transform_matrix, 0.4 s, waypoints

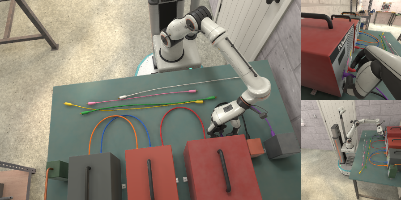R 738 128 926, 53 -5 -85, -10 -100 0, 16, tips 24 40 155, 25 94 157, 9 61 105, -14 56 92, -30 55 84. Base. Camera 963 -173 2021, -40 -1 -92, 13 99 -7
matrix: 0.845 -0.099 0.525 0.738 -0.084 -0.995 -0.052 0.128 0.528 0.000 -0.849 0.926; gripper: 0.016; thumb: 0.024 0.040 0.155; index: 0.025 0.094 0.157; middle: 0.009 0.061 0.105; ring: -0.014 0.056 0.092; little: -0.030 0.055 0.084
base: 0.000 0.000 0.000

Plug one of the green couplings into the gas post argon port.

matrix: 0.829 -0.254 0.498 0.699 -0.215 -0.967 -0.134 0.052 0.516 0.004 -0.857 0.935; gripper: 0.018; thumb: 0.024 0.039 0.155; ring: -0.014 0.057 0.094
